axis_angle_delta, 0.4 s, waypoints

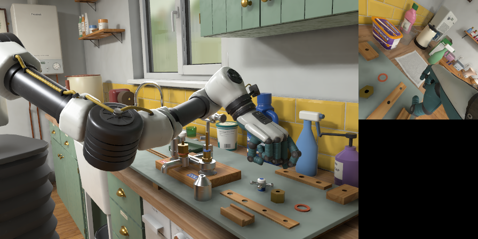R 361 -653 172, 4 -4 -100, -13 -99 4, 29, tips 16 16 107, 16 78 107, 6 43 74, -10 40 66, -22 39 60. Base. Camera -301 -885 416, 79 59 -18, 59 -81 -4

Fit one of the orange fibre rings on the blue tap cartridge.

position: 0.4 -0.5 -0.4; rotation: 0.51 0.82 -0.26 0.3; gripper: 3.0; thumb: 0.0 -0.1 0.0; index: 0.0 0.1 0.1; middle: 0.0 0.0 0.0; ring: 0.0 0.0 0.0; little: 0.0 0.0 0.0
base: 0.1 -0.2 0.1
